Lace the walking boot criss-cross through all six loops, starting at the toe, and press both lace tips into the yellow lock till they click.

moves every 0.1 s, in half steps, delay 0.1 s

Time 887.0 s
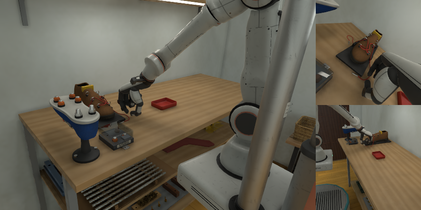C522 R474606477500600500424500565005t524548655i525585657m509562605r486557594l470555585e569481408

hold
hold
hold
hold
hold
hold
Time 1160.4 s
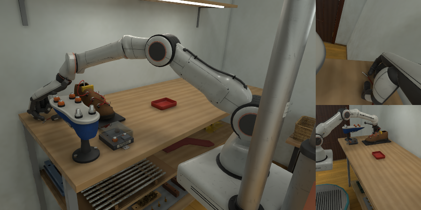C522 R383615468500600501401500489011t524543655i525590657m509561605r486557594l470556585e507526434

Ri500495500
Rt500503500i500495500
Rt500502500i500495500
Rt500503500i500495500
Rt500503500i500495500
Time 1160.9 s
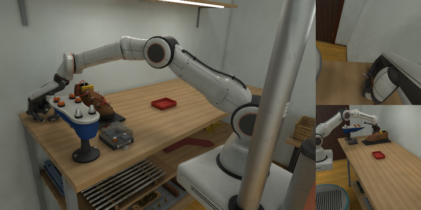C522 R382615467500600501401500489001t524549655i526582656m509561605r486557594l470556585e506527434

Rt500504500i500495501
Rt500504500i500495501
Rt500504500i500495500
Rt500504500i501496500
Rt500504500m499500501
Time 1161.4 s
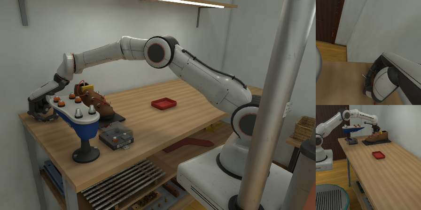C522 R382615467500600501401500489000t524555655i526576657m509561605r486557594l470556585e506527434

Rt501500499i501499499
R501498499t501502498i500497498m500500498r500500498l501500498
R501488499t501503498i500496498m501500495r500500496l501501496
R503474497t500502499i500498499r500500496
R503466500500498503500m500500495r500500496l500500496
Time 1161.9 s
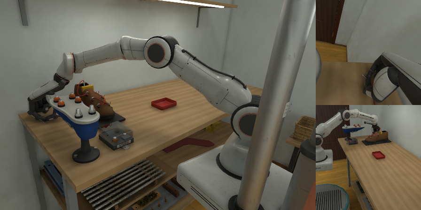C522 R382613467500600501401500489000t524555655i527575656m509561601r486557590l470556581e507526433

R503470500m500500496r500501496l500501497
R503480500500500500500m500501497
hold
hold
hold
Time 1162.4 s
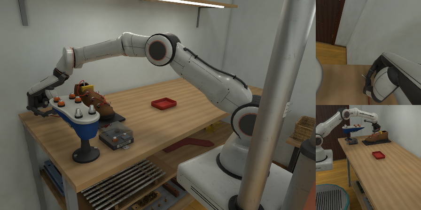C522 R382609467500600501401500489000t524555655i527575656m509562597r486558587l470557578e507525433

R503512500
R503526500
R503530500
R501520499t500501499i500499500
R501510499
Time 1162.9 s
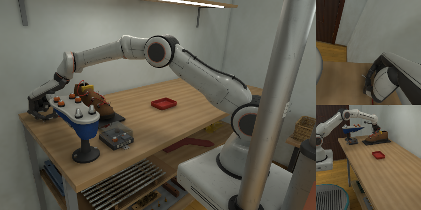C522 R382614467500600501401500489000t524555655i527575656m509562597r486558587l470558578e507526434

Rt500499500i500501500
Rt500499500i500502500
Rt500498500i500503500
Rt500497500i499503500
Rt500495500i499507500m500500501r500500501l500500501
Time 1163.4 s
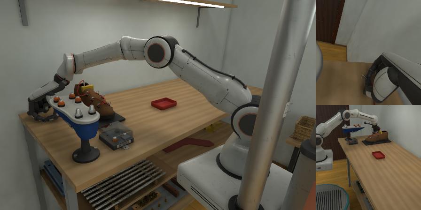C522 R382615467500600501401500489000t524553654i527577656m509562597r486558587l470558578e506527434

Rt500497500i498508500m500500503r500500503l500499503
Rl501498504
Ri499501501m500500503r500500503l501498504
Ri500499501m500500503r500500503l500500503
R503498503m499500503r500500503l500500502
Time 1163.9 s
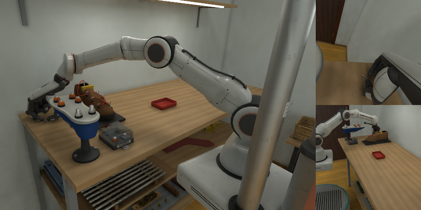C522 R382615467500600501401500489002t524549654i525584657m509562601r486558591l470556583e507527434

R503498506t500503500i500497500m499500504r500499503
Rt500505500i500495500
hold
R503498500t500504500i500495500
Rt500503500i500495500m500500501
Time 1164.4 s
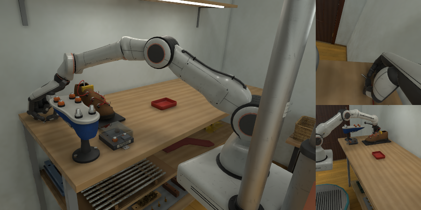C522 R382615468500600501401500489000t524555655i526580657m509562604r486557594l470556584e506527434

Rt500503500i500495500
Rt500504500i501495500
Rt500504500i501495499
R503498500t500500499i500499500
R503488500t500503498i500497498m500500499r500500499
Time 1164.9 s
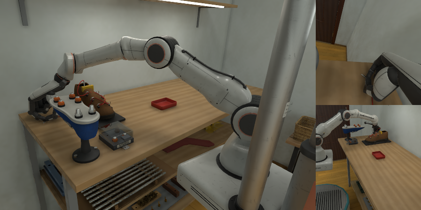C522 R382615468500600501401500489000t524557655i527575657m509561605r486557594l470556584e506527434

R503476500t501504498i501496498m500500496r500500496l501501496
R501466499m500500495
R503468497m500500495r500500496l501501496
R503480497i500496498m500500496r500500496l500501497
Rm500500496l500501497
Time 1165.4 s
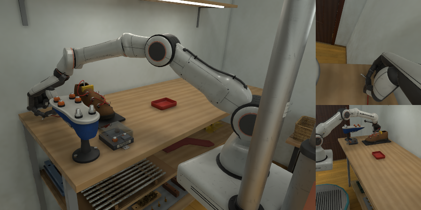C522 R382609468499600501401500489000t524557655i527575657m509562598r486557588l470557579e507525434

Rm500501497r499501497
R503498500m500501498l500500498
Rr499502498
R507496499500494500500m500500499r500502498
R514496498500488500500
R523494498500480500500
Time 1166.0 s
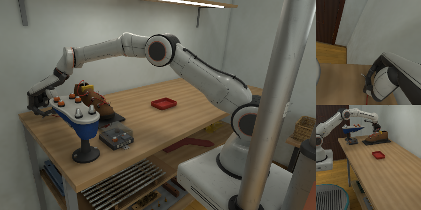C522 R382609468500600501401500486000t524557655i526575657m509563595r486559584l469557576e508525434

R527492497500472500500
R531492496500466500500i501496498m500500499
R534492496499464499500m500500498r500501499l501501499
R537490496499462499500r500501498
R540488496500462500500m500501498l500501499
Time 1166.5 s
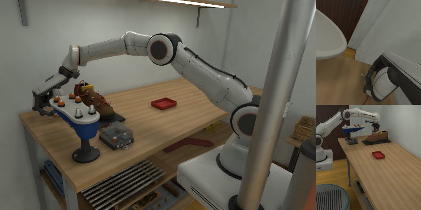C522 R390607467499600501409500458000t524557655i527575657m509563593r486560583l470558575e509525438

R541482498501464501500l500500499
R547474501503464503500
R552466504504464504500r499500499
R552464504505464506500
R552462504507464505500
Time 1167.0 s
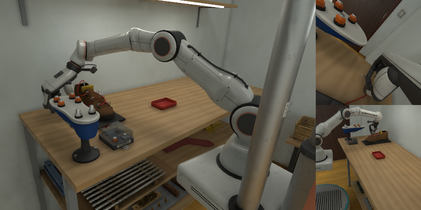C522 R401601467494600505429499430000t524557655i527575657m509564592r486560582l469558574e514519439

R552462507506466503500
R552462510504468504500
R553460514504468504500
R553460520504470504500
R553460522503472503500
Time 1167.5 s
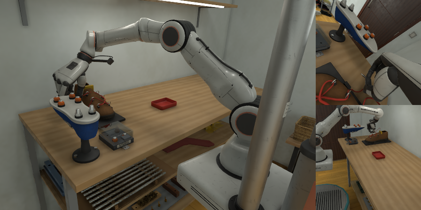C522 R414591470484598508454500411000t524557655i527575657m509564592r485560582l469558574e521513440

R552464528503476503500
R551470532503480503500
R549480539501488501500
R546486545500494503500
R536494548501500504500
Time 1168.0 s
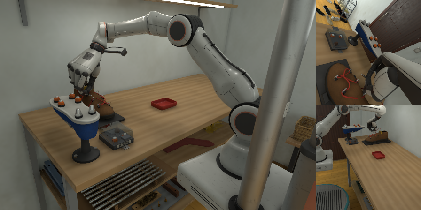C522 R427583479478597507471500404000t524557655i527575657m509564592r485560582l469558574e527509443

R525494548503506506500
R510496547504510510500
R499494544508514515500
R493494536509518519500
R490494531512522522500
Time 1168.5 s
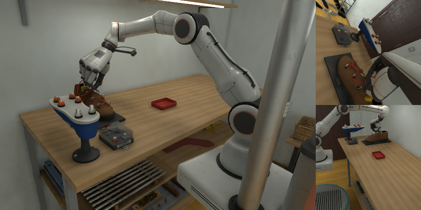C522 R429582492469594513463500407000t524557655i527575657m509564592r485560582l469558574e532506445

R489496526514522525500
R490496522517522528500
R496500517519522526500
R502504511517518522500
R504504510513512518500
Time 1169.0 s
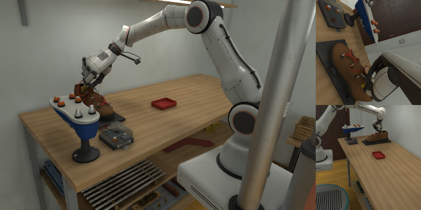C522 R425582500454583532445502416000t524557655i527575657m509564592r485560582l469558574e541496438

R505502506511508512500
R504500502
R503500500503502503500
R503498500
Rt500503499i500497499m500499502r500500501l501500501
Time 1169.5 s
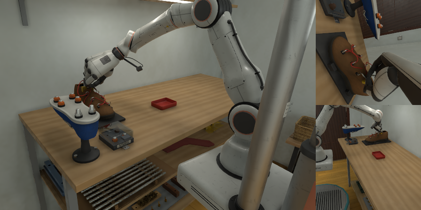C522 R425583502450577540440503420000t524557655i527575657m509564592r485560582l469558574e543494436

Rm500499503r500500502l501499502
Rm500499503r500499503l501499503
R500498500m500500503
R499500501501498499500
R497502503r500500501
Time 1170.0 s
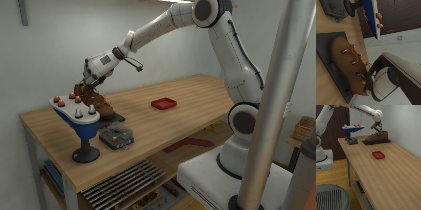C522 R425583502450577540441503420000t524558655i526575657m509562595r486559585l470557577e543495436

R500502503503496497500
R501504501502496496500
R500504500502496496500
R500506500
Rt501503499i501496498r500500499
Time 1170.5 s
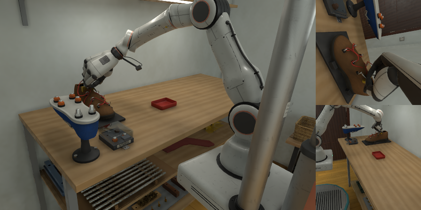C522 R425583502451578540444507418000t524558655i526575658m509562596r486559586l470557577e542495437

Rm500500499l500500499
Rt501504498i501495497m500500498r500501498
Rm500501497r500501497l500501498
Rm500501497l501501498
Rr500501498
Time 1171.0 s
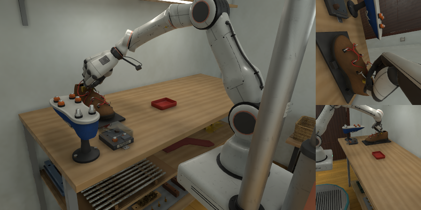C522 R425583502451578540444507418000t524558654i527575657m509563593r486560583l469558576e542495437

R501506499500498497500
R501506499497496494500
R500508497495494494500m500500499l500500499
R500510497493492493500
R503514497491488490500
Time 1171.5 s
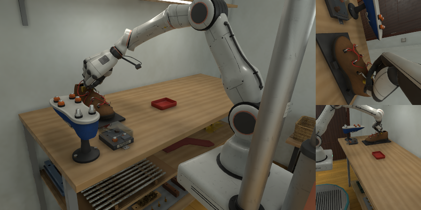C522 R425584501452580537447507416000t523558654i527575657m509563592r486560582l469558574e540497438

R503516497488484489500
R503512497489482491500r500500499
R504510496490482492500
R503508494493486495500
R502508496494492497500
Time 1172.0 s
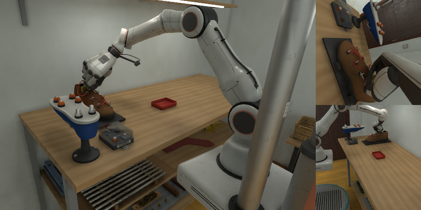C522 R426586500454586523460503408000t524558654i527574656m509563591r486560581l469558574e535505445

R503508497497496497500
hold
hold
hold
R501504499t501503499i500498499m500500501r500500501l500500501
R501502499499500501500t501499500i500503500m500499506r499500504l501499502
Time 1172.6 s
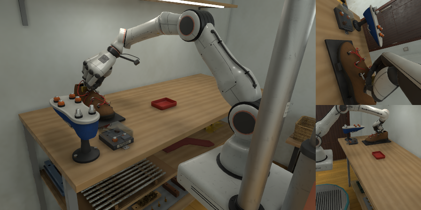C522 R426586500455587520463502407000t524558654i527574656m509563591r486560581l469558574e534506446

R503500500494502503500t501494500i499508500r500498505l501498508
R504498502487504504500t500492501i498510501m499499511r500497510l501498505
R507498505480506505500i499509501
R511498509474508507500t500497500i499506501m499500506r500499506l500500502
R512500511470510508500i499502501
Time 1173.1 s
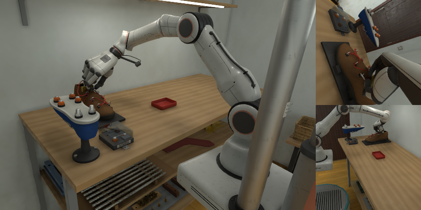C522 R427586500453588509459487410003t524550655i525586657m509562604r486557593l469556581e534509450

R511502509470510508500i500499500m500500501l500500502
R511502509470510508500l501500503
R511504509470510508500i500498499
R512504508473508509500
R510504505477506507500i500499500
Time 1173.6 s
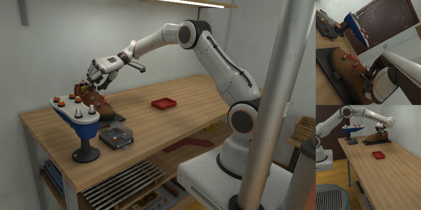C522 R429587502446584490453460422003t524549654i525585657m509561605r486557594l470556584e535515458

R506504503486504505500
R504502502491504502500
hold
R503500500
hold
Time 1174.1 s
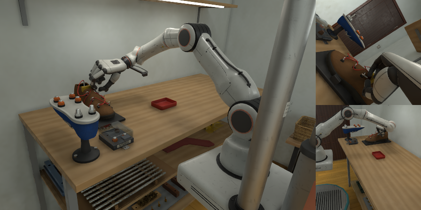C522 R430588502444581485451453426003t524549654i525585657m509561605r486557594l470556584e536516460

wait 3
R500496497500498500500
R499496496500496500500
R497496494500494500500
R496494496500492500500
R493494495500492500500
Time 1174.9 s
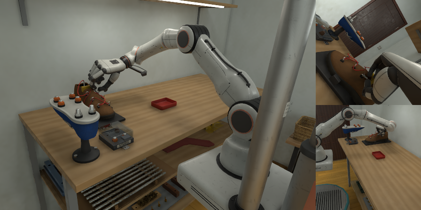C522 R429587501445581482455453424003t524549654i525585657m509561605r486557594l470556584e534519461

R493498495500494500500
R495502494500496500500
R496502496
R497502497
R500500497
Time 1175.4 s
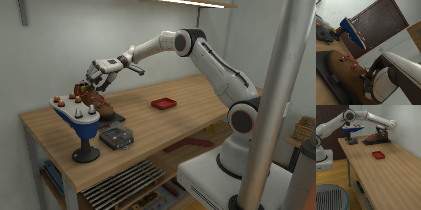C522 R427588500446582480457453423002t524549654i525585657m509561605r486557594l470556584e532521461

R501500499
Ri500499500
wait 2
R501500499
Rt500502500i500497500
R499502499t500505500i501495500
hold
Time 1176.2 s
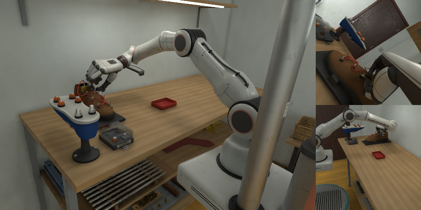C522 R427588500446582480457453423001t525550654i526583657m509561605r486557594l470556584e532522461

R501502499t500504500i500495500
Rt500498500i500495500
Rt500497500i500495500
Rt500499500i500499500
Rt500503499i500498499m500500499r500501498l500500499
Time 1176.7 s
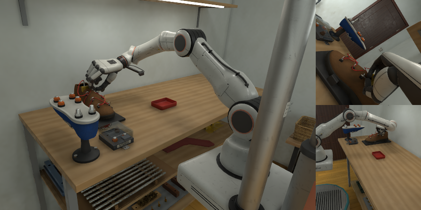C522 R427588500445581480457453423000t524552654i526578657m509561605r486557594l470556584e532521461

Rt501505498i501497498m500500496r500500496l500500496
Rm500500495r500500496l501500496
Rm500500495r500500496l501501496
Rm500500495r500500496l501501497
Rt500501500m500500496r500500496l500501497
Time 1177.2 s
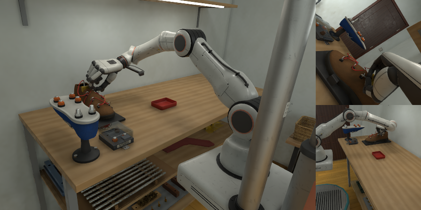C522 R426588500446582480457453423000t525556653i527577655m509562599r486557589l470557579e532521461

Rm500500496r500501496l500501497
Rm500500496r500501496l500501497
Rm500501497l500501497
Rt499503501i499502501m500500512r500499510l501498509
hold
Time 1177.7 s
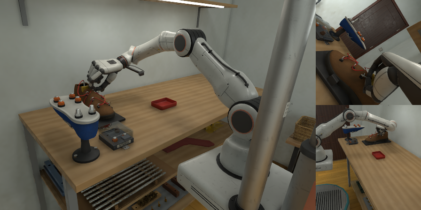C522 R427588500446582480457453423000t525556653i527577655m509562593r486558584l469558575e532521461

hold
R501498499499498501500t500499500i500499500m500501501r499501501l500500501
Rt500501499i500496499m500500496r500500496l500500497
R501496499500498500500m500499495
R504494499503496500500m500500495r500500496l501501496
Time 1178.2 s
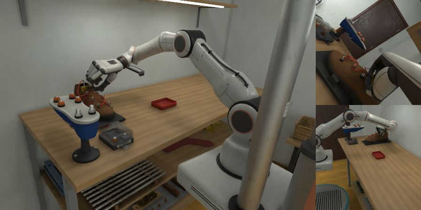C522 R427588500445581479458452423000t524558654i526577656m509562602r486557591l470556583e532522462

R504494496507492496500t500502499m500500495r500500496l501501496
R505496493510488493500m500500496r500500496
R503496492513486491500m500500496r500501496l500501497
R505498493515486492500m500500496r500501496l500501497
R503496494513488494500m500501497l500501497
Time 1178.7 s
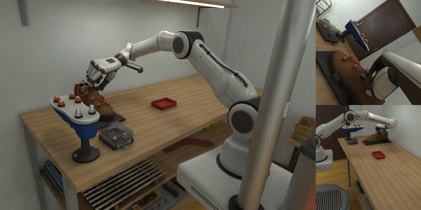C522 R428588499451586482464462415000t524558654i526576655m510562595r486557585l470557577e530524461

R502498496509494495500m500501497r499502498
R502498496504496496500m500501498r499502498
hold
Rr500502499
R503496500l500500499
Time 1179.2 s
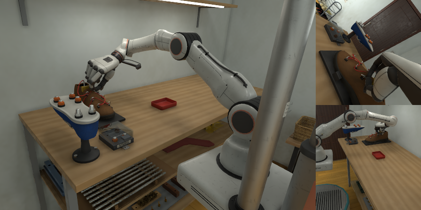C522 R428588498455588485467468411000t524558654i526576655m510563591r486559582l470558575e528525461

hold
R504498499
hold
R504498499t501500499i500501500m499500503r500499502l501499502
Rt500495500i499505501m500497506r499500505l501498505
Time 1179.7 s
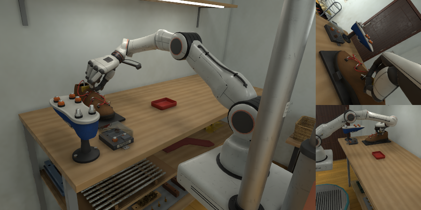C522 R428588498455588484467468411000t524558654i526576656m510563592r486560582l469558574e529524461

Rt500492501i499508501m500501508r500498506l501498509
Rt500492501m500500506r500499504
Rr500500503l500499505
Rm499500503r500500503
Rm500500503r500500503
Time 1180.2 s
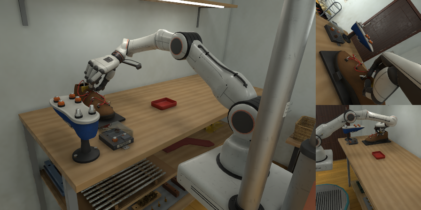C522 R428588498455588484467468411002t524549655i525584657m509562601r486559589l470555584e529524461

Rm500500503r500500503
Rm500500503r500499502
hold
Rr500499501
Rr500499501
hold
R504496499
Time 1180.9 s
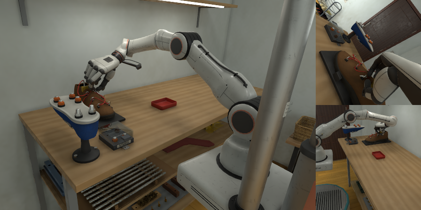C522 R428588498455588484467468411003t524548655i525585657m509562605r486557594l469555584e529524461

R506492500
R507486502
R510484502500502500500
R513486499497506500500
R519490497496508501500
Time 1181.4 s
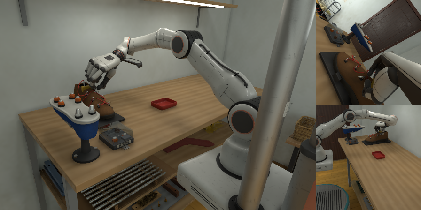C522 R430585499455588485465467412003t524548655i525585657m509562605r486557594l469555584e530521460

R523496495494510500500
R524504494496510498500
R521510497497506500500
R517510498
R514508501
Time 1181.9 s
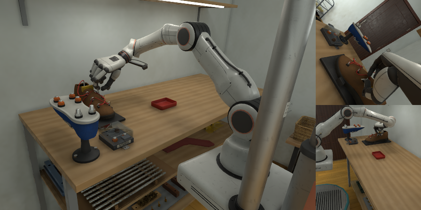C522 R435587498454587485459464416003t524548655i525585657m509562605r486557594l469555584e535515458

R510504499
hold
hold
hold
R500500497
R499502496501496499500
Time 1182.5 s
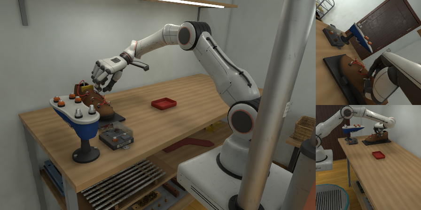C522 R436588498454587485459464416003t524548655i525585657m509562605r486557594l469555584e535515458

R496504493504494499500
R495506491504492499500
R493506490503492500500
R493508493503494500500
R495508494503496500500
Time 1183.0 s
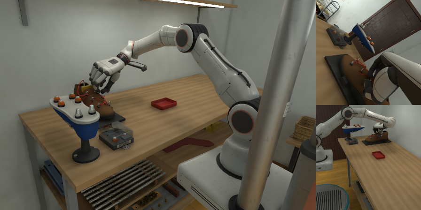C522 R434590496456588485465467412003t524548655i526584656m509562605r486557594l469555584e532517458

R494506497
R496508498
hold
Ri499502502
Ri499502503
hold
Ri499502503
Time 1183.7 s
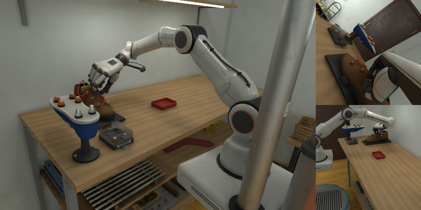C522 R434591496455588484466467412003t524548655i526584655m509562605r486557594l469555584e532518458

hold
R500500500i499503503
R503496500
R501496499
hold
